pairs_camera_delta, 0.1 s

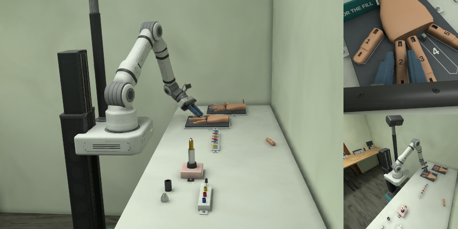R 154 -1 2136, 70 67 -26, -53 23 -82, 21. Base. Camera 581, -4 -97 -25

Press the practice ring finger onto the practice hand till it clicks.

position x=+3 y=-16 z=-9 rotation rx=+0.0 ry=+0.2 rz=+0.1 | base forward=+0 left=+0 turn_left=+0.0
